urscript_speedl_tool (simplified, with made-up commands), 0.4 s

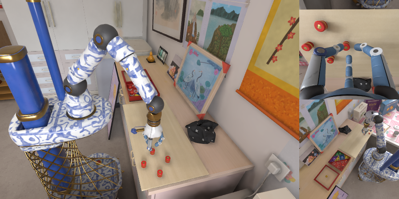R 36 663 570, -1 100 1, 27 -1 96, 31, tips 0 -24 147, 20 12 146, -20 11 147. Base. Camera 723, 2 56 83, 100 -4 0

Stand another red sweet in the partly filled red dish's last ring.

speedl(in_tool([-0.011, -0.017, 0.006, 0.00, -0.01, 0.00]), a=5)
rq_move(200)
set_thumb([0.000, 0.000, 0.000])
set_index([0.000, 0.000, 0.000])
set_middle([0.000, 0.000, 0.000])
set_base([0.000, 0.000, 0.000])
